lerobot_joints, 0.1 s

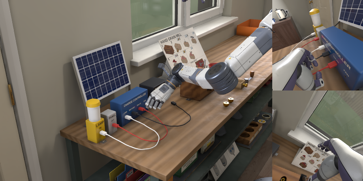R joints 121 7 -96 77 -94 82 -109, 592 61 511, 0 0 -100, 100 0 0, 96, tips 15 -12 123, 21 106 124, 4 106 125, -13 107 122, -28 104 102. L joints 26 52 -47 91 7 -88 136, 541 477 63, 39 13 -91, 7 -99 -11, 7, tips 18 -31 107, 18 -63 108, 6 -44 74, -10 -41 66, -21 -40 60. Torso joints 795. Base. Camera -375 1526 751, 64 -66 -39, -73 -68 -4
{"right_j1.pos": 120.9, "right_j2.pos": 7.0, "right_j3.pos": -95.9, "right_j4.pos": 77.2, "right_j5.pos": -94.5, "right_j6.pos": 82.1, "right_j7.pos": -109.2, "right_grip.pos": 100, "right_thumb_x.pos": 15.0, "right_thumb_y.pos": -12.0, "right_thumb_z.pos": 123.1, "right_index_x.pos": 21.1, "right_index_y.pos": 105.6, "right_index_z.pos": 124.2, "right_middle_x.pos": 4.0, "right_middle_y.pos": 106.3, "right_middle_z.pos": 125.3, "right_ring_x.pos": -12.5, "right_ring_y.pos": 106.7, "right_ring_z.pos": 121.6, "right_little_x.pos": -28.1, "right_little_y.pos": 104.4, "right_little_z.pos": 102.2, "left_j1.pos": 25.6, "left_j2.pos": 51.5, "left_j3.pos": -46.7, "left_j4.pos": 91.2, "left_j5.pos": 6.6, "left_j6.pos": -87.8, "left_j7.pos": 135.9, "left_grip.pos": 8, "left_thumb_x.pos": 17.6, "left_thumb_y.pos": -30.8, "left_thumb_z.pos": 106.6, "left_index_x.pos": 17.9, "left_index_y.pos": -62.8, "left_index_z.pos": 107.9, "left_middle_x.pos": 6.2, "left_middle_y.pos": -43.6, "left_middle_z.pos": 73.9, "left_ring_x.pos": -9.7, "left_ring_y.pos": -40.5, "left_ring_z.pos": 66.4, "left_little_x.pos": -21.4, "left_little_y.pos": -39.5, "left_little_z.pos": 59.6, "t1.pos": 794.5, "forward.pos": 0.0, "left.pos": 0.0, "turn_left.pos": 0.0}

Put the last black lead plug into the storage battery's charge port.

{"right_j1.pos": 120.9, "right_j2.pos": 7.0, "right_j3.pos": -95.9, "right_j4.pos": 77.2, "right_j5.pos": -94.5, "right_j6.pos": 82.1, "right_j7.pos": -109.2, "right_grip.pos": 100, "right_thumb_x.pos": 14.9, "right_thumb_y.pos": -12.0, "right_thumb_z.pos": 123.1, "right_index_x.pos": 21.1, "right_index_y.pos": 105.6, "right_index_z.pos": 124.3, "right_middle_x.pos": 3.9, "right_middle_y.pos": 106.3, "right_middle_z.pos": 125.3, "right_ring_x.pos": -12.6, "right_ring_y.pos": 106.7, "right_ring_z.pos": 121.6, "right_little_x.pos": -28.1, "right_little_y.pos": 104.4, "right_little_z.pos": 102.2, "left_j1.pos": 24.4, "left_j2.pos": 51.7, "left_j3.pos": -49.7, "left_j4.pos": 98.2, "left_j5.pos": 5.9, "left_j6.pos": -87.8, "left_j7.pos": 136.4, "left_grip.pos": 8, "left_thumb_x.pos": 17.7, "left_thumb_y.pos": -30.5, "left_thumb_z.pos": 106.6, "left_index_x.pos": 17.9, "left_index_y.pos": -62.8, "left_index_z.pos": 107.9, "left_middle_x.pos": 6.1, "left_middle_y.pos": -43.7, "left_middle_z.pos": 74.0, "left_ring_x.pos": -9.7, "left_ring_y.pos": -40.5, "left_ring_z.pos": 66.4, "left_little_x.pos": -20.9, "left_little_y.pos": -39.5, "left_little_z.pos": 59.0, "t1.pos": 794.7, "forward.pos": 0.0, "left.pos": 0.0, "turn_left.pos": 0.0}
